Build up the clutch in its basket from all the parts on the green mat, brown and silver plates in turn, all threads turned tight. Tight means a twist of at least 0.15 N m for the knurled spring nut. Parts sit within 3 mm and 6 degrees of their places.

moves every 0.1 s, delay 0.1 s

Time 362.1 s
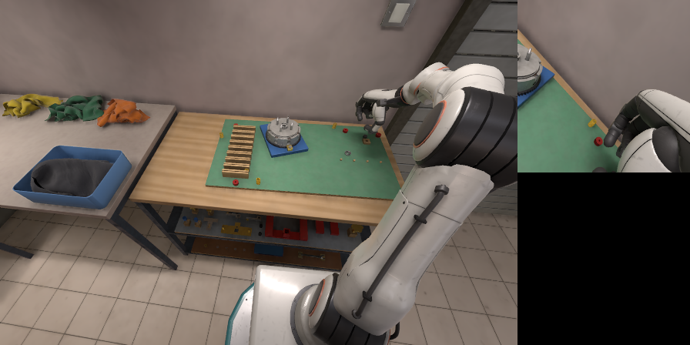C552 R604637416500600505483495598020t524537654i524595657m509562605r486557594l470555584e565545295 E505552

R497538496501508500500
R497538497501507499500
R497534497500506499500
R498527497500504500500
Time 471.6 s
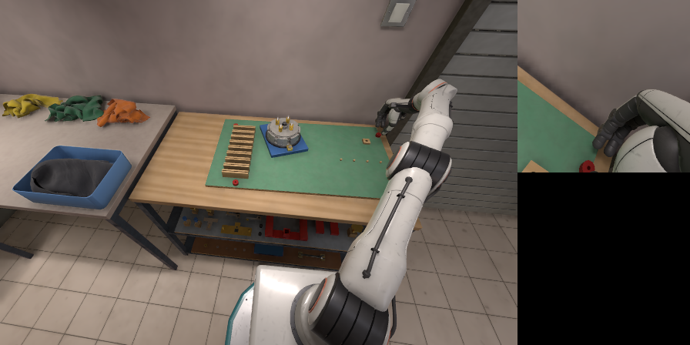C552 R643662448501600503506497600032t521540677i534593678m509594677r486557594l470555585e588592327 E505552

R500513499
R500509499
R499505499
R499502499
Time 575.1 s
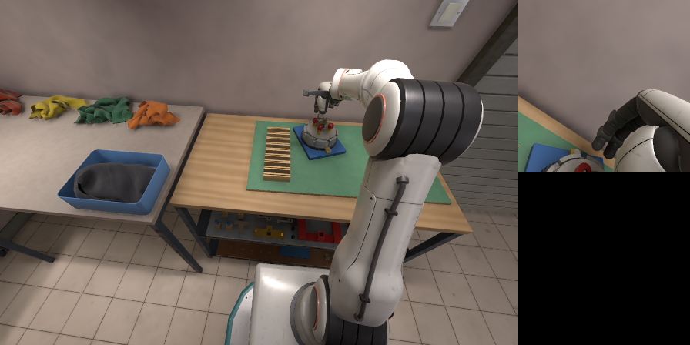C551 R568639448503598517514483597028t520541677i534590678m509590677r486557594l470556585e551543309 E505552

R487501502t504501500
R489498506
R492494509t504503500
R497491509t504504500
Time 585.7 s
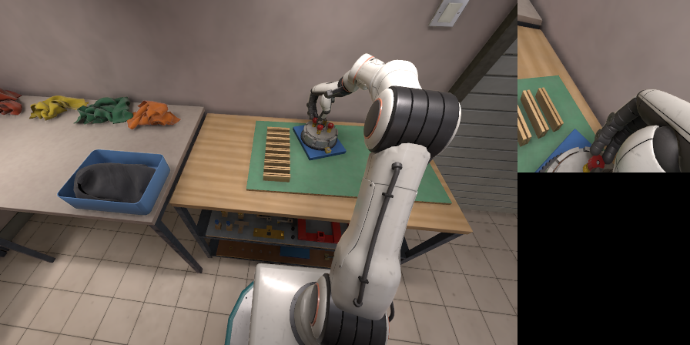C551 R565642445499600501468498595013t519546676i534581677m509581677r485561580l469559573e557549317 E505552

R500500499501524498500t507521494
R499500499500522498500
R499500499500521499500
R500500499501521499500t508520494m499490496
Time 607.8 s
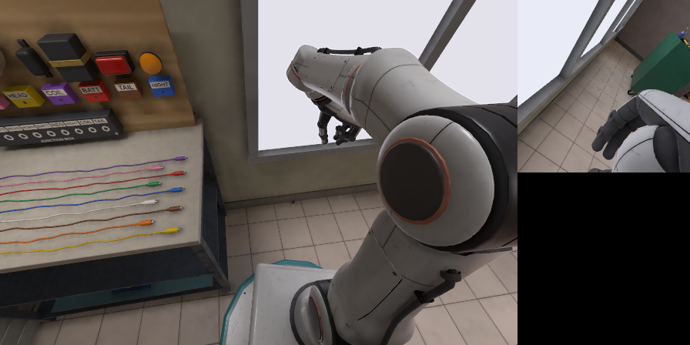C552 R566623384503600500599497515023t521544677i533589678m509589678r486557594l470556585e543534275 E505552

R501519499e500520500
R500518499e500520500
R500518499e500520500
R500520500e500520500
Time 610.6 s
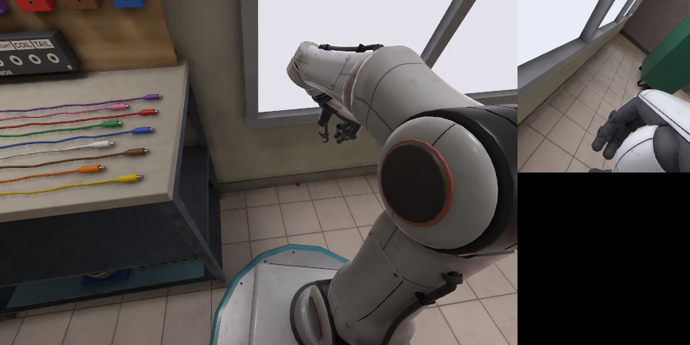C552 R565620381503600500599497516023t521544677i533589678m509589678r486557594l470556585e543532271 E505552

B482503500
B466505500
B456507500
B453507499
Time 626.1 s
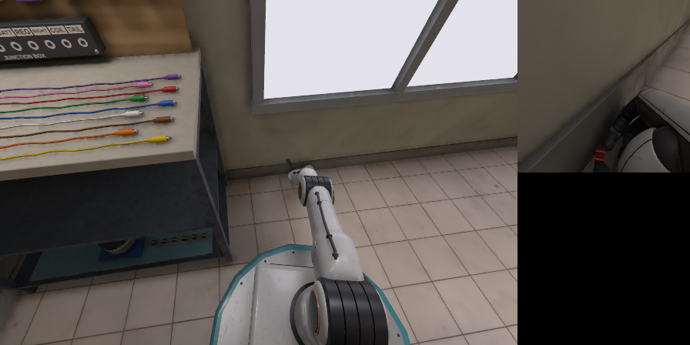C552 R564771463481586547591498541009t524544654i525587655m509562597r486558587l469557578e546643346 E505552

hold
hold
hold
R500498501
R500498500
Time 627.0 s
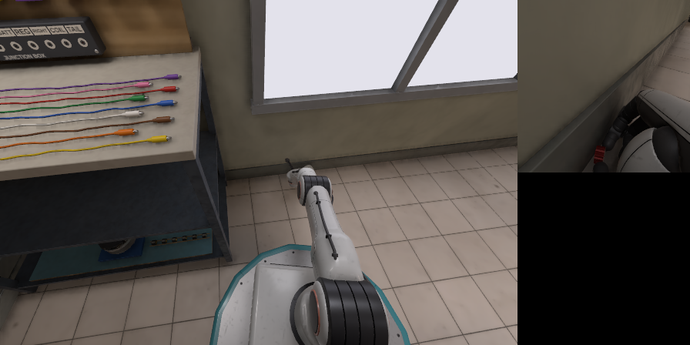C552 R564771463482587546592498540008t525545654i525587656m509562595r486559585l469558577e545641346 E505552

R500498495498500500500l501499500
R501498494497500499500r500500501l501499501
R501498493496500498500m500500501
R501498491495499498500
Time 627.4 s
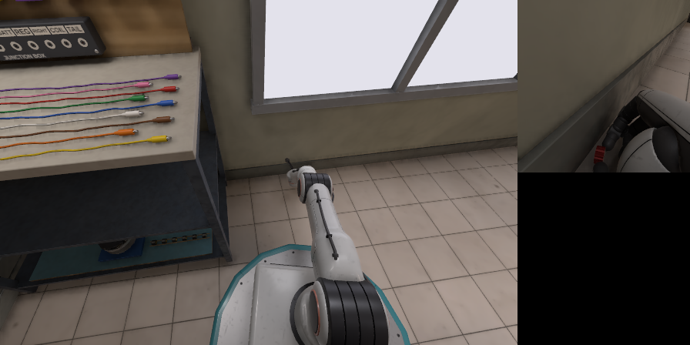C552 R565771460483588543592498540008t525545654i525587656m509562595r486559585l470557577e545639347 E505552

R501498491495499498500
R502497492495499498500
R501498491494499498500
R501498491494500497500
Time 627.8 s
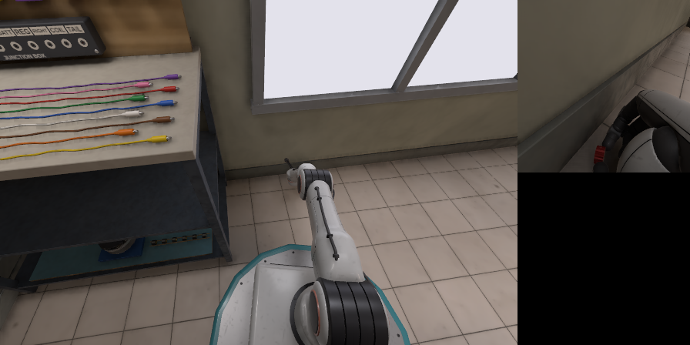C552 R565771455485592537591498542008t525545654i525587656m509562596r486559586l470557578e545635346 E505552

R501498493495500498500
R501498495497500499500
R501498497
R500499499499500500500
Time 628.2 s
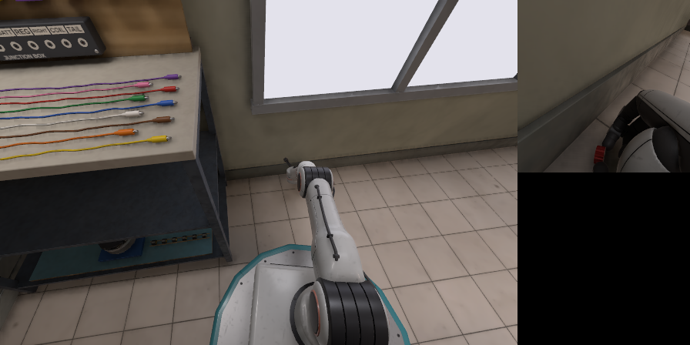C552 R566770451488595530591498542008t525545654i525587656m509562596r486559586l470557578e544633346 E505552

hold
hold
R500499496498499498500
R501498493495499497500
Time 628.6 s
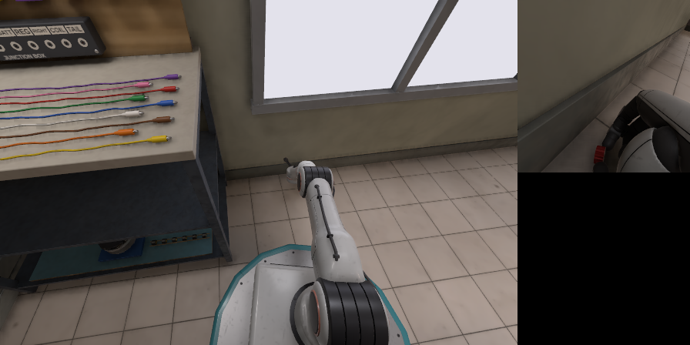C552 R566770451488595529591498542008t525545654i525587656m509562596r486559586l470557578e544633346 E505552

R501497489492499496500
R502497486490499495500
R502498484489498495500
R502499484488498494500
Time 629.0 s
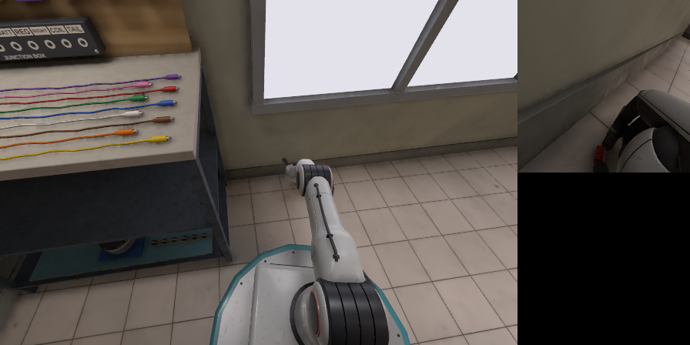C552 R567770446494598519590497544008t525545654i525587656m509562596r486559586l470557578e543631347 E505552

R501498484488498494500
R501498484489498495500
R502498484489499495500t500502500i501497499
R502499484488499494500m500500499r499500499l500500499
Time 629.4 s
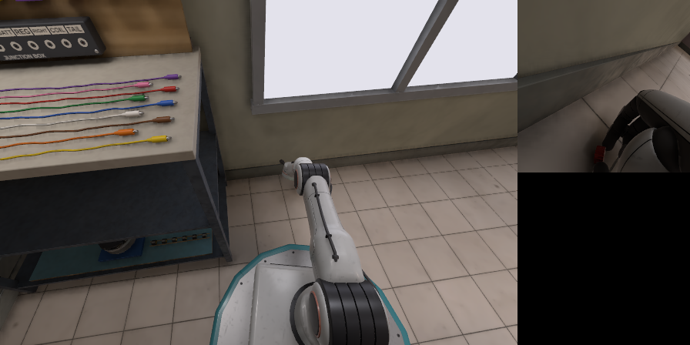C552 R568770437504600500588497547008t525545654i525587656m509562596r486559586l470557578e541630347 E505552

R502499485488498494500
R502499484488498494500t500503499i500497499r500500498l500501499
R502499484489499494500
R502500485490499495500
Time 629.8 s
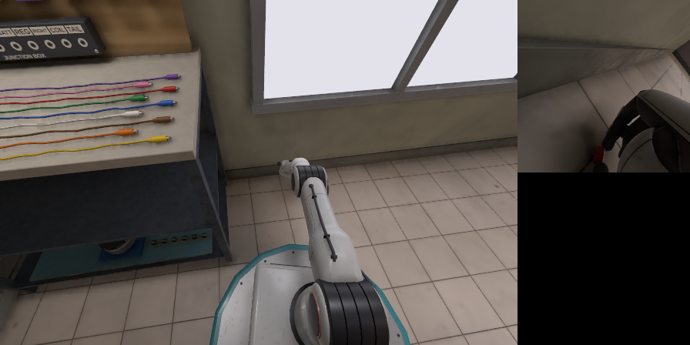C552 R570769429513598482587497550008t524545655i525586656m509562595r486559584l469558577e539634346 E505552

R501501489492499496500l501500500
R501502492494499497500i500498499r500500501
R500503496
R500504498i500497499
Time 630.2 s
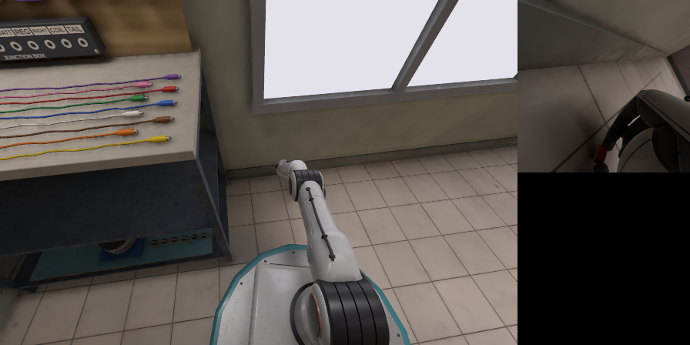C552 R571770425519594473586498551008t524545655i525586656m509562595r486559584l469558576e538637346 E505552

R500503500r499500499
R500502500m500501499
hold
hold
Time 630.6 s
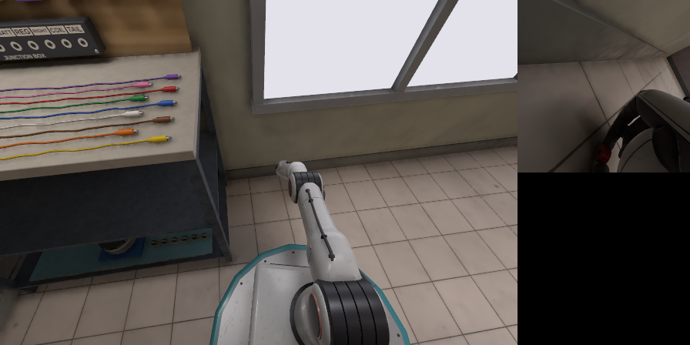C552 R571771424519594472586498551008t524545655i525586656m509562595r486559584l469558577e538638345 E505552

R500501501i500498499
Rt500501500i500499500
Rt500499500i500501500
Ri500501500
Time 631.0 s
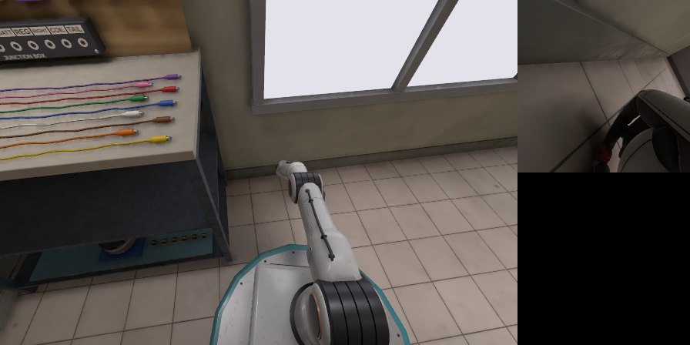C552 R571771424519594472586498551009t523545654i525587656m509563594r486559584l469558577e538639345 E505552

Rt501498500i500502500
Rt501497500i500503500
Rt501493501i499507500m500499502r500500502l500499501
Rt501491502i499510501m500499506r500500503l500499502
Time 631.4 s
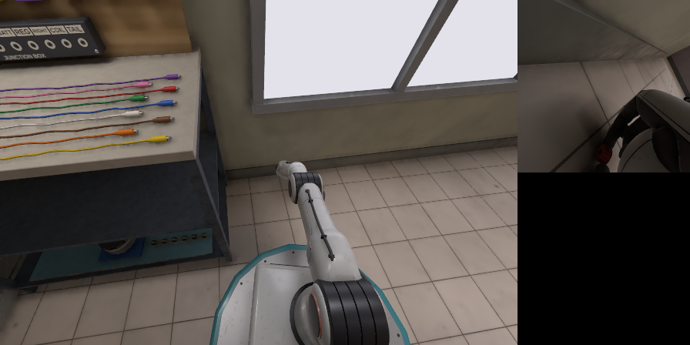C552 R571771424519594472586498551013t523542654i525590655m509563595r486559585l469558577e538639345 E505552

Rt500491502i498509501m500499508r500501505l500500504
Rt501492502i499503501m500500507r500501505l500501504
Rt501494501m500500505r500500503l501500502
Ri500498500r500500503l501500502
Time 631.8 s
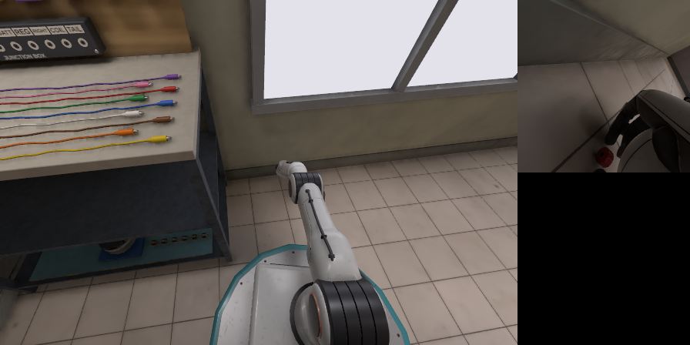C552 R571771425519594472586498551024t523535654i524598656m509562604r486559590l469557581e538639345 E505552

Rr500499502
Rt501498501i500498500r500499502l500499502
Rt500502500r500498502l501498502
R499500499t500505499i500497499m500500497r500499498l501499499
R499498499m500499495r500500496l501501496
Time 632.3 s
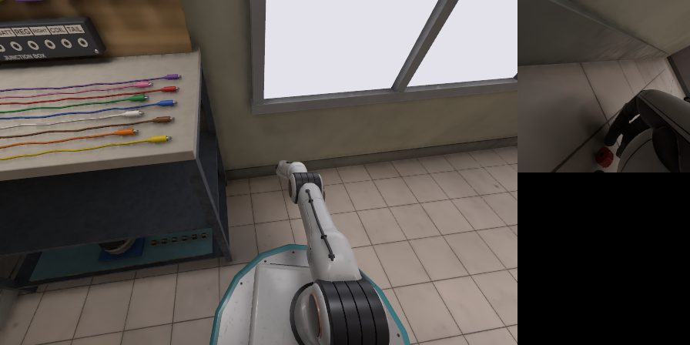C552 R571771425519594472586498551023t524535654i524596656m509562605r486557593l470556584e538639345 E505552

R500494499r500500496l501501496
R501488501t500499501i500502501m500500504r500500503l500500502
R501483501r500500503l500498504
R504483500503499502500r500500503
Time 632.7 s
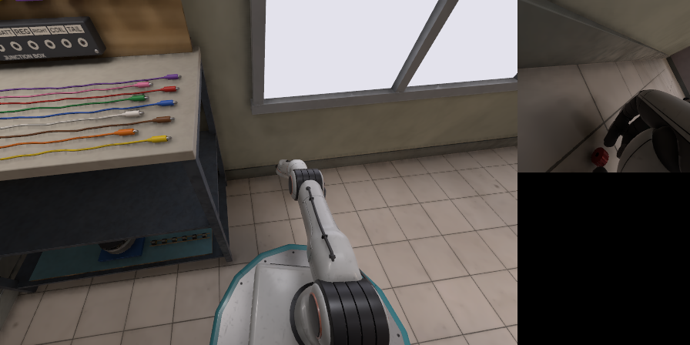C552 R571767424519594473586498551020t524537654i524596656m509561605r486557592l470556583e538633346 E505552

R507484499506498504500r500500502l501500502
R511485498509497506500r500500501
R514486498512496507500
R515488498513496508500
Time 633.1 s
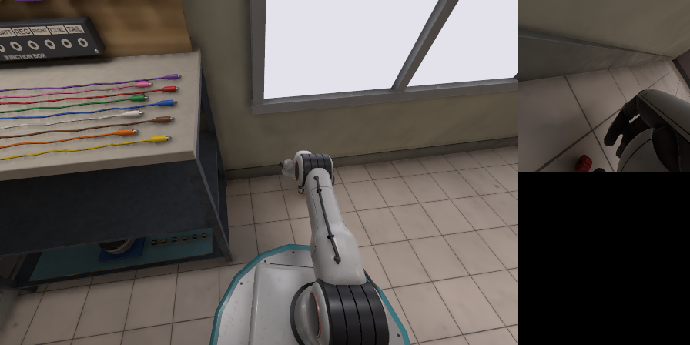C552 R575761425512598486583497555021t524537655i524596656m509561606r486557594l470556585e543615348 E505552

R513490498512497508500
R510492498510498506500
R506495498507498504500
R503498499
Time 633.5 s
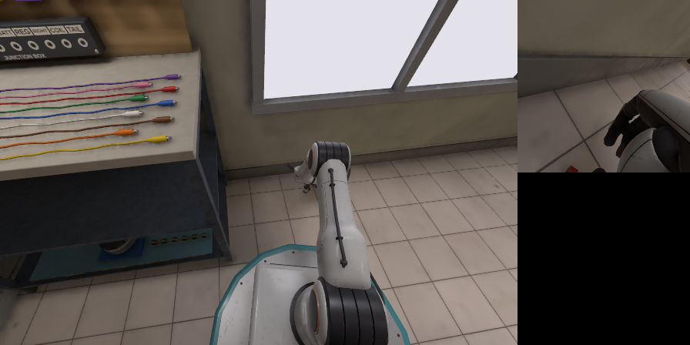C552 R579758427504600500582497558021t524537655i524596656m509561606r486557594l470556585e548607349 E505552

R501499500
hold
hold
hold
Rt500497505i499505507m499500506
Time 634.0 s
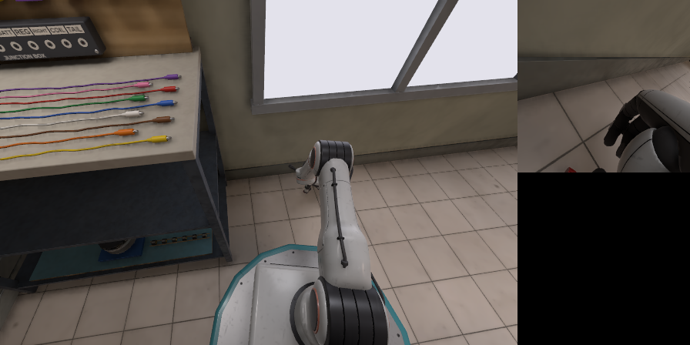C552 R579758427503600502581497558021t524537655i524596656m509561606r486557594l470556585e550606349 E505552

Rt500485516i501522519m498505528
Rt501470521i503539520m498535558
Rt500458514i506540510m500567559
Rt498467504i505526500m501576536
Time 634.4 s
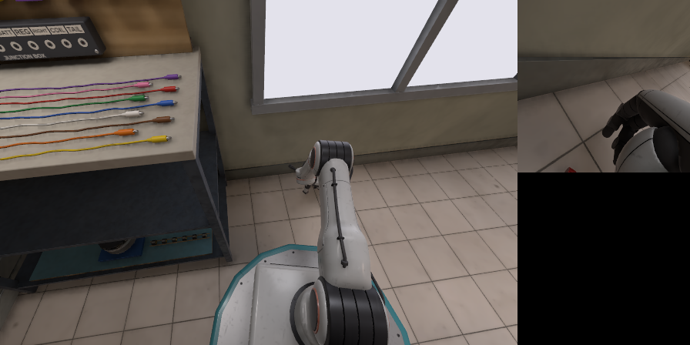C552 R579758427503600502581497558091t524505677i527638679m507597667r486557594l470556585e550606349 E505552

Rt497481499i507511499m502550511
Rm501522501
Rt499497499m501508500
hold
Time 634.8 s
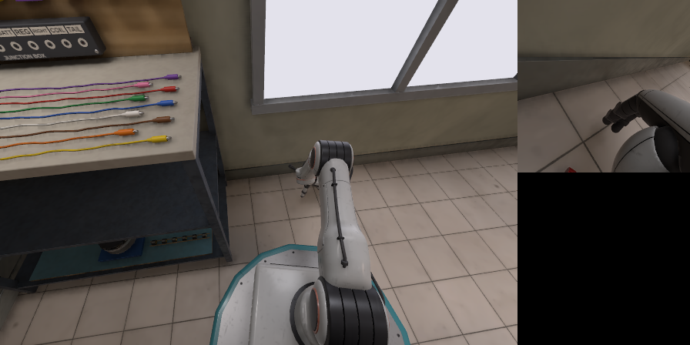C552 R579758427503600502581497558136t521486676i534649677m509648678r486557594l470556585e550606349 E505552

hold
Rt500499500
hold
hold
hold
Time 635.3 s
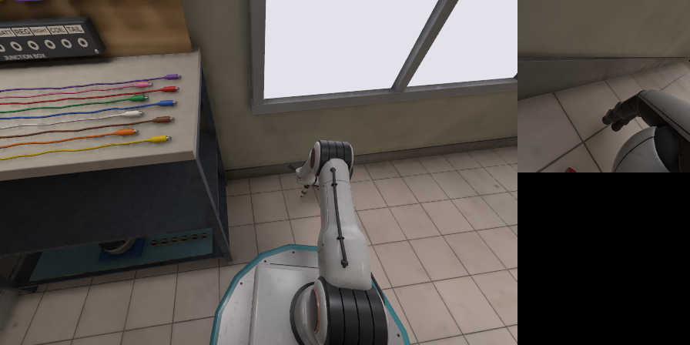C552 R579758427503600502581497558136t521484675i534649677m509649678r486557594l470556585e550606349 E505552

Ri500498501m500499500
Rt500506501i500490501m500494500
Rt500511501i500485501m500488500
Rt500512501i500488500m500488500
Rt500513500i500490500m500488500
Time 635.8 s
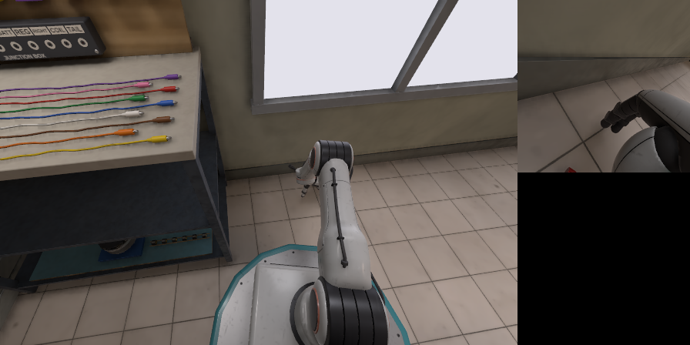C552 R579758427503600502581497558123t521493676i534635678m509640678r486557594l470556585e550606349 E505552

Rt500512500i500489500m500488500
Rt500512500i500489500m500488500
Rt500512500i500489500m500488500
Rt500511500i500489500m500488500
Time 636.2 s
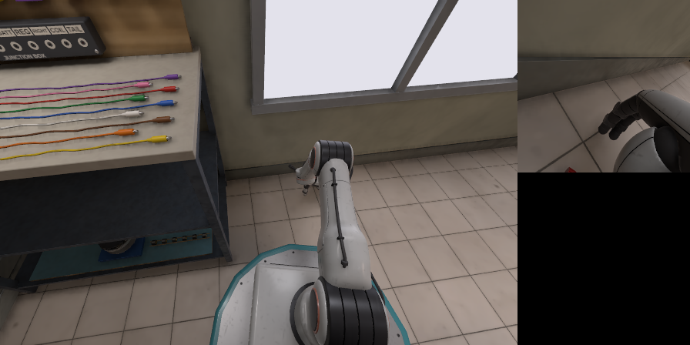C552 R579758427503600502581497558093t521509677i534621678m509624678r486557594l470556585e550606349 E505552

Rt500510500i500488500m500488500
Rt500510500i500488500m500488500
Rt500510500i500488500m500488500
Rt500509500i500487500m500488500
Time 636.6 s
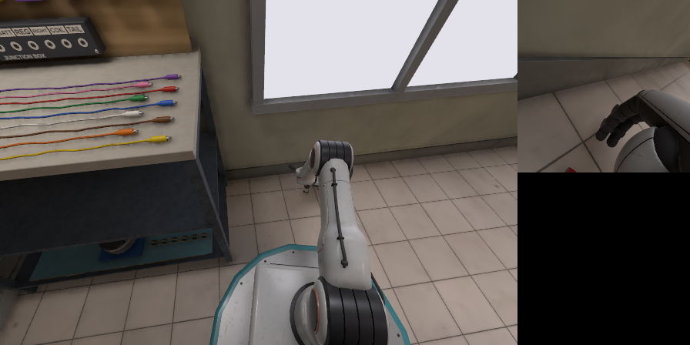C552 R579758427503600502581497558063t521522677i534606678m509608678r486557594l470556585e550606349 E505552

Rt500509500i500494500m500488500
Rt500510500i500494500m500495500
Rt500505500i500498500
Rt500502499i500495499m500497499r500500499l500500499
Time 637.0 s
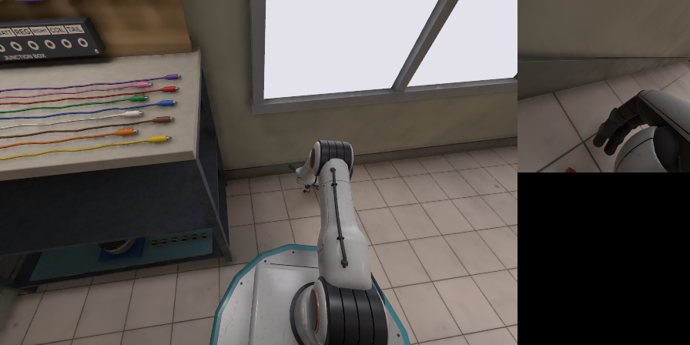C552 R579758427503600502581497558040t521534677i534595678m509597678r486557594l470556585e550606349 E505552

Rt500501500i500499500m500497500r499500500l500500499
Ri500499500m500499500r499500500
Rt500505499i500498499m500499499r500500499l500500499
Rt500502500i500501500m500499500r501500500l500500501
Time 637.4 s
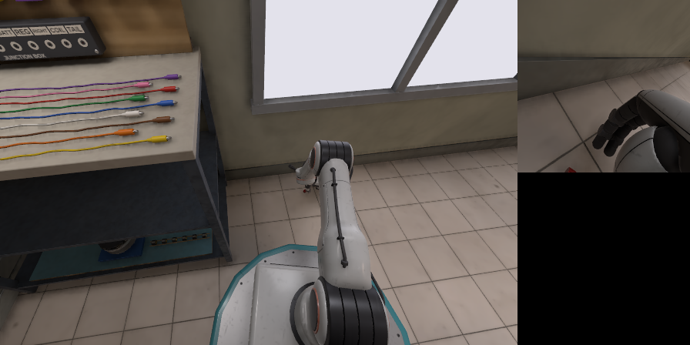C552 R579758427503600502581497558037t521536677i534593678m509595678r485557593l470556584e550606349 E505552

Rt500502500i500499500m500499500l501500500
Rt500505500i500498500m500498500r500500498l501500498
Rt500501500i500501500m500500501r500500501l501500500
Ri500502500m500501500l500500501
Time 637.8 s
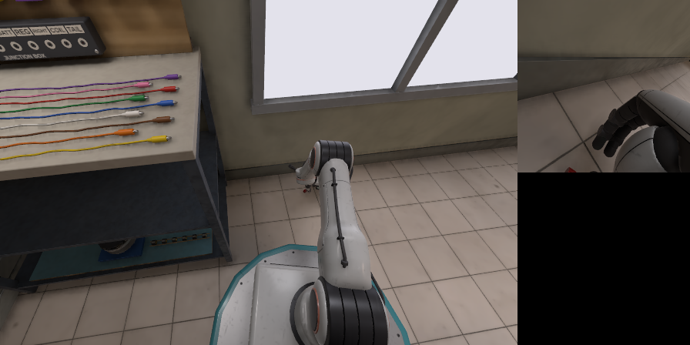C552 R579758427503600502581497558030t522541676i534591678m509593677r486557592l470556583e550606349 E505552

R500500500m500501500
R500500500500500501500
R500500500
R500500500
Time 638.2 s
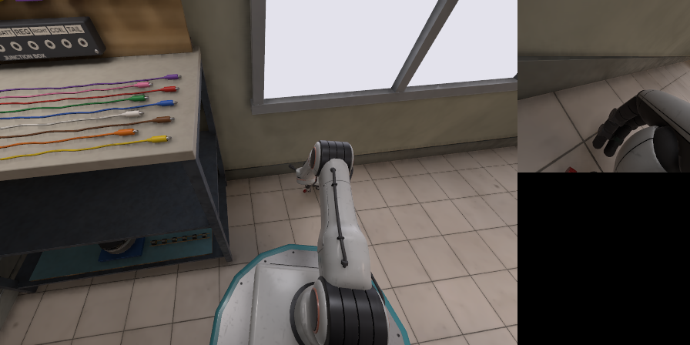C552 R579758427502600502581498558033t521539676i534594678m509594678r486557594l470556585e550606349 E505552

R499501500
R499501500
R500501500
R500501500
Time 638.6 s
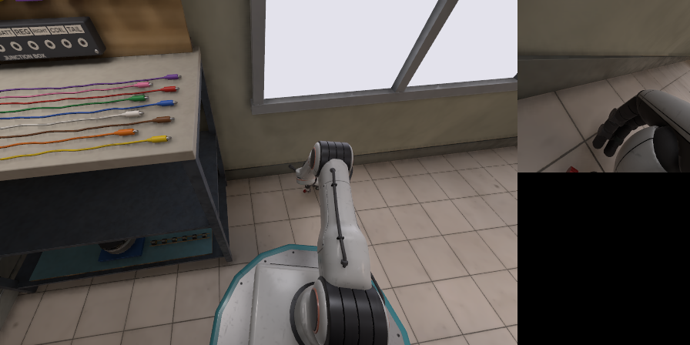C552 R579759427502600501581498558033t521539676i534594678m509594678r486557594l470556585e550607349 E505552

hold
R500500500
hold
hold
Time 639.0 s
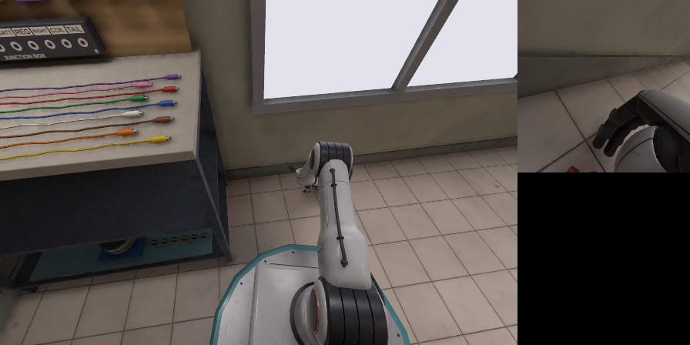C552 R579759427502600501581498558033t521539676i534594678m509594678r486557594l470556585e550607349 E505552

R500499500
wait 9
R500500500
R500501500
R500502500
R500502500
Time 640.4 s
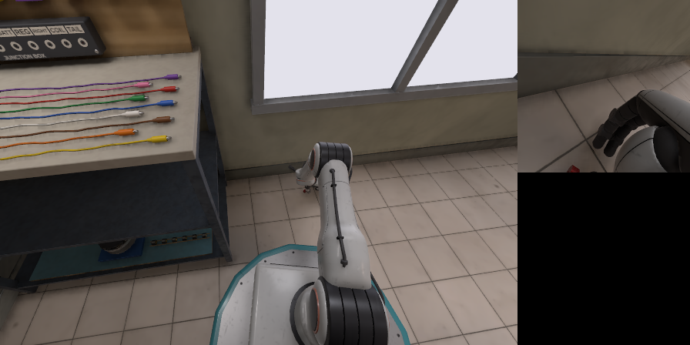C552 R579760427502600501581498558033t521539676i534594678m509594678r486557594l470556585e550608349 E505552

R500502500
R500502500
R500502499
R500502499
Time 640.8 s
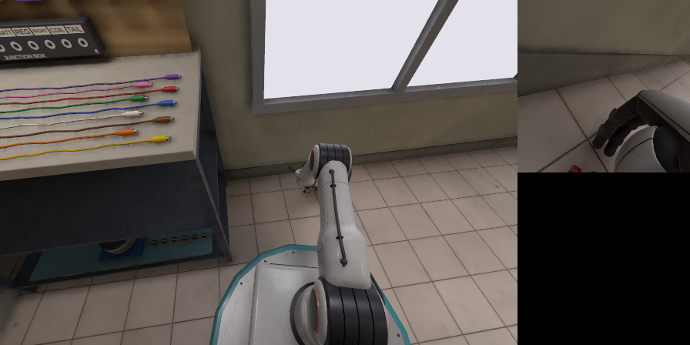C552 R579761427502600501581498558033t521539676i534594678m509594678r486557594l470556585e550609349 E505552

R500502500
R500502500
hold
hold
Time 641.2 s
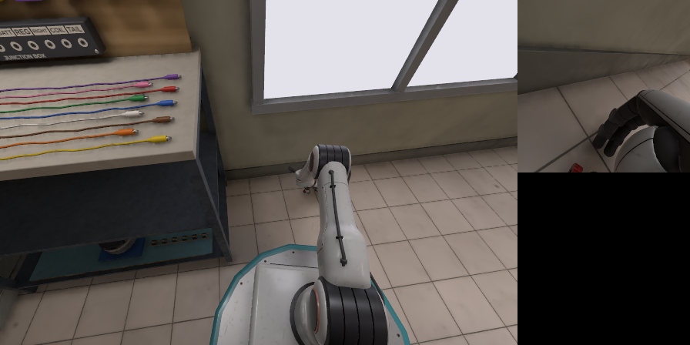C552 R579762427502600501581498558033t521539676i534594678m509594678r486557594l470556585e550610349 E505552

R500499500
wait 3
R499499501
R498499502
R497499504
R497499505
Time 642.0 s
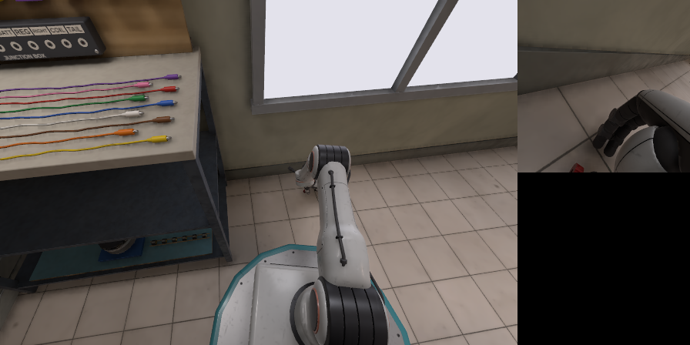C552 R579763427502600501581498558033t521539676i534594678m509594678r486557594l470556585e549611349 E505552

R497499505
R497499504
R496499504501500500500
R496499504
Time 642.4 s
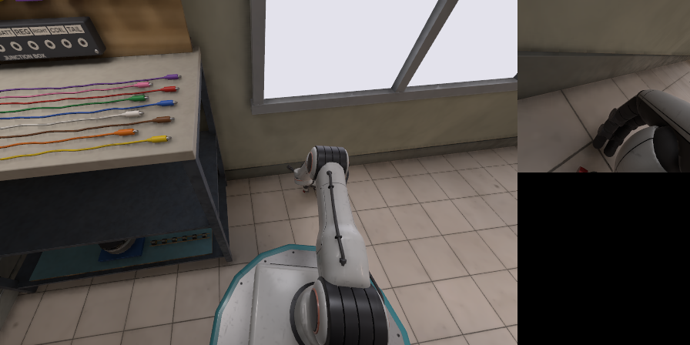C552 R577762429502600502581497558033t521539676i534594678m509594678r486557594l470556585e548612349 E505552

R497499505
R498498505
R498496504
R498494503
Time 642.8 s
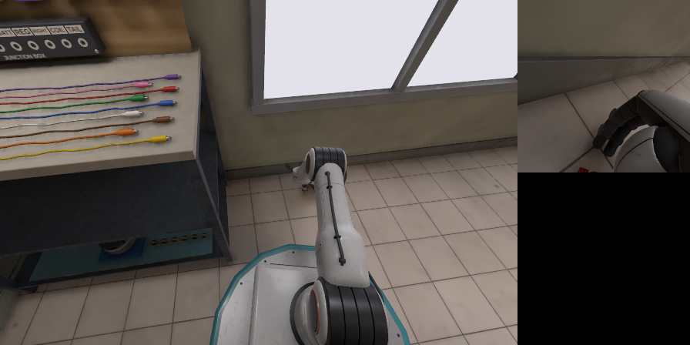C552 R576762431502600502581497558033t521539676i534594678m509594678r486557594l470556585e548612349 E505552

R497490502
R495488500
R489488499
R484491498
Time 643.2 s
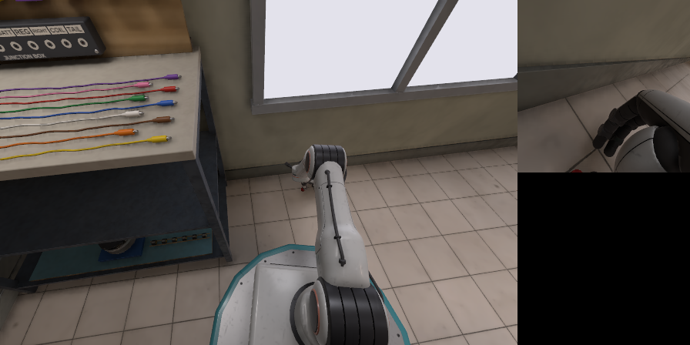C552 R574758432502600502581497558033t521539676i534594678m509594678r486557594l470556585e546608349 E505552

R484493498
R488495498
hold
R498499500
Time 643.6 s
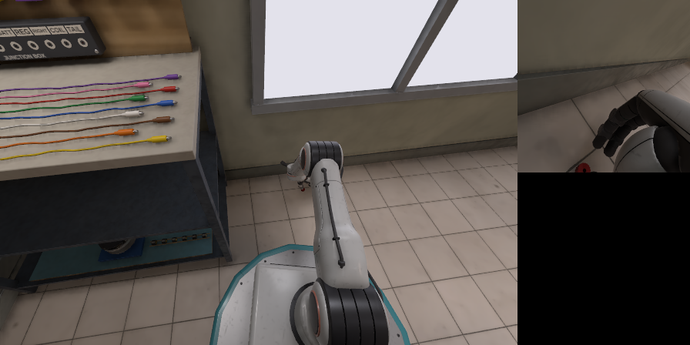C552 R567756430502600503581497559033t521539676i534594678m509594678r486557594l470556585e543606347 E505552

hold
hold
R500501500
R500503500
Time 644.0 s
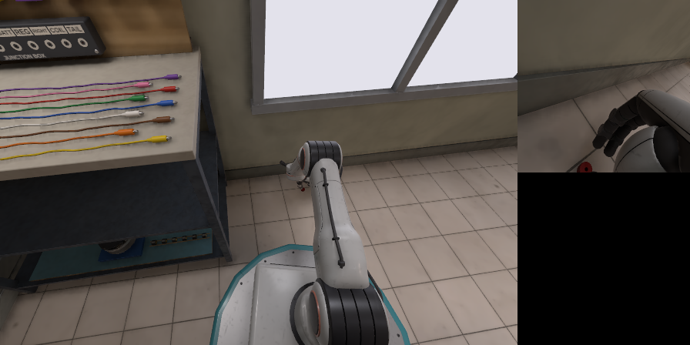C552 R567756430502600502581497559033t521539676i534594678m509594678r486557594l470556585e543607347 E505552

R500506500
R500509500
R500511500
R500513499
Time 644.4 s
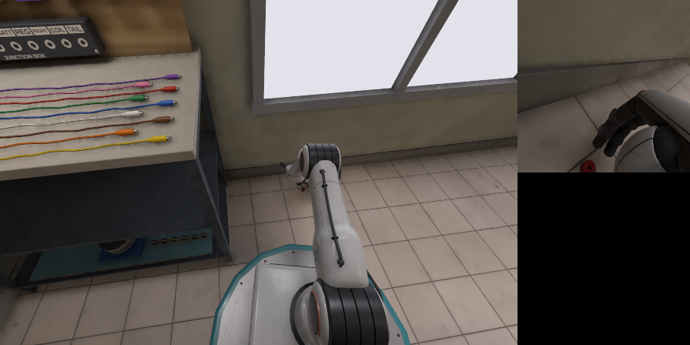C552 R567760430502600502581497559033t521539676i534594678m509594678r486557594l470556585e543611348 E505552

R500512500500500500500
R500511500
R500507501
R500505499
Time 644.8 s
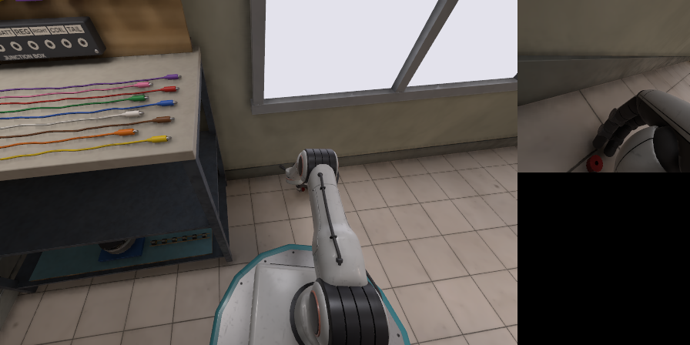C552 R567765430502600501581498559033t521539676i534594678m509594678r486557594l470556585e543615348 E505552

R500502500
R500502500
hold
Rt501501501
hold
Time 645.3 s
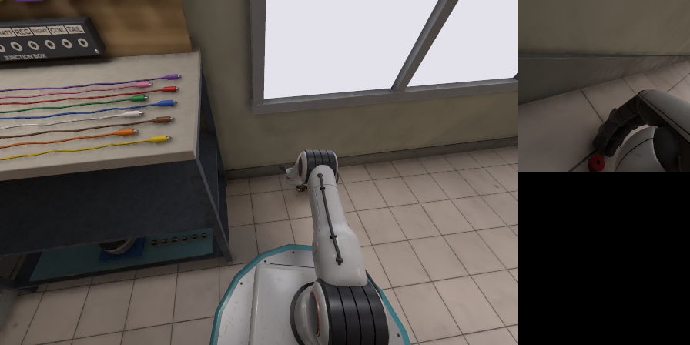C552 R567766430501600502581498559033t520539677i534594678m509594678r486557594l470556585e543616348 E505552

hold
Rt501503500i500498500m500498500
Rt501506500i500496500m500495500
hold
Rt501507499i500496500m500495500
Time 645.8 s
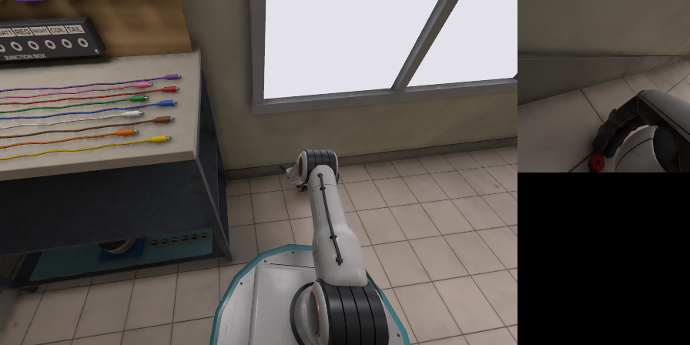C552 R567765430501600501581498559028t520540677i534590678m509589678r486557594l470556585e543615348 E505552

Rt501508499i500496500m500495500
Rt501508499i500496500m500495500
Rt501508499i500496500m500495500
Rt501509499i500496500m500495500
